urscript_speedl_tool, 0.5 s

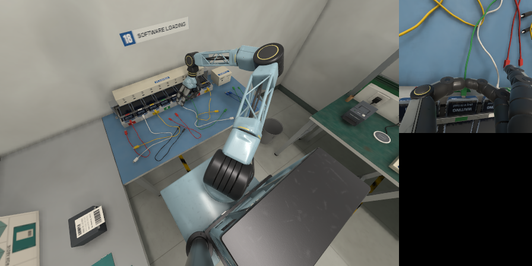R -69 778 799, -11 96 -24, -77 -24 -59, 0, tips 0 -12 159, 30 94 177, 0 7 162, -30 94 176. Base. Camera 1632, 0 85 53, 100 0 0

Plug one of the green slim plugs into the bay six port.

speedl(in_tool([0.009, 0.000, 0.000, 0.00, 0.00, 0.00]), a=5)
rq_move(255)
set_thumb([0.000, 0.000, 0.000])
set_index([0.000, 0.000, 0.000])
set_middle([0.000, 0.000, 0.000])
set_ring([0.000, 0.000, 0.000])
set_base([0.000, 0.000, 0.000])
